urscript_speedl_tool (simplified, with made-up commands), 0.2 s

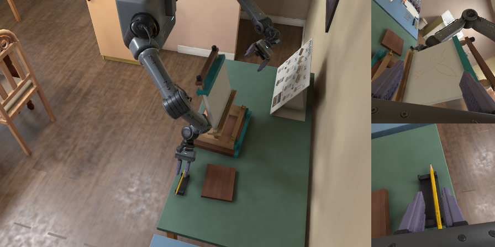R -51 1393 885, -22 71 -67, -95 0 31, 30. L 328 1090 1366, -57 17 -81, -67 -66 33, 94. Base. Camera 1464, -2 75 66, 100 2 0

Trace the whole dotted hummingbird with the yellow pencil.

right: speedl(in_tool([0.001, 0.000, 0.041, 0.00, 0.00, 0.00]), a=5)
right: rq_move(173)
left: speedl(in_tool([0.000, 0.000, 0.000, 0.00, 0.00, 0.00]), a=5)
left: rq_move(0)
set_base([0.000, 0.000, 0.00])
